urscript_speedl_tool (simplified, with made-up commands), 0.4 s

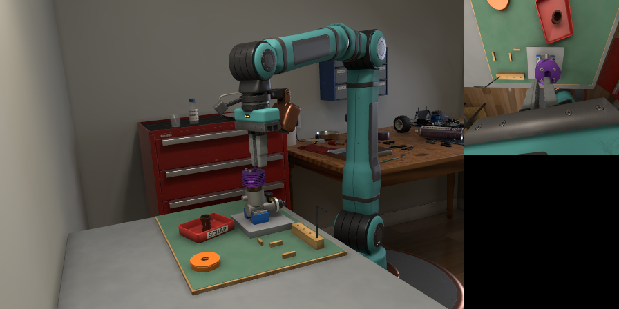R 47 201 881, 0 100 0, -56 0 83, 11. Camera 372, -2 20 98, 100 8 0

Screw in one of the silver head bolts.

speedl(in_tool([0.000, -0.001, 0.015, 0.00, 0.00, 0.00]), a=5)
rq_move(228)
